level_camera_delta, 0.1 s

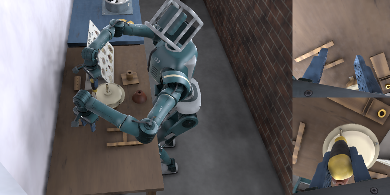R -257 1104 1028, 0 100 -1, -65 0 76, 29. L -245 1090 732, 0 100 1, -82 -1 57, 46. Base. Camera 1371, 2 76 64, 100 -3 0

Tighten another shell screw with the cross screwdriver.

R500501500500500500471 L500500500 B500500500
